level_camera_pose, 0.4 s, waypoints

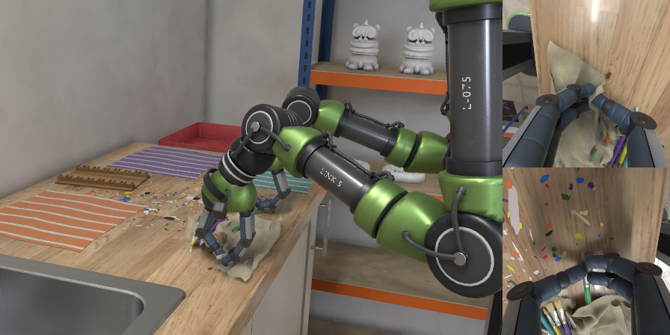R 42 413 1173, 0 100 0, 94 0 -34, 0, tips 0 -8 129, 12 7 131, -12 7 131. L -17 405 902, 4 100 7, -97 3 25, 0, tips 0 14 143, 12 3 144, -12 4 145. Base. Camera 1330, 1 27 96, 100 -5 0
R510603543500600500594500466000t500500500i500500500m500500500 L496601475504600507403503525000t500500500i500500500m500500500 B500500500

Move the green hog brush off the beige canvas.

R525603556500600500584500446000t500507496i500494497m500495497 L496602475505600507403503525000t500483492i500512494m500513492
